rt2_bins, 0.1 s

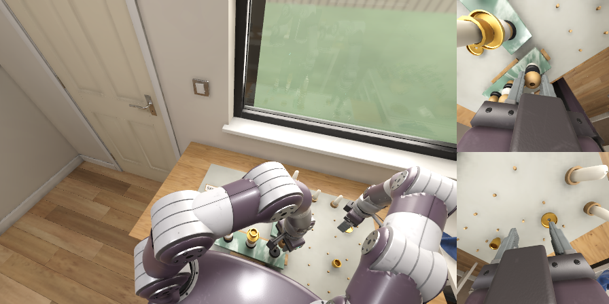R 479 -356 102, -1 1 -100, 84 -54 -1, 65. L 296 -103 145, -1 0 -100, -78 -63 0, 34. Base. Camera 18 23 901, 64 22 -74, 32 -95 0

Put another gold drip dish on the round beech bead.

0 134 119 122 128 128 133 78 128 128 128 128 128 128 254 128 128 128
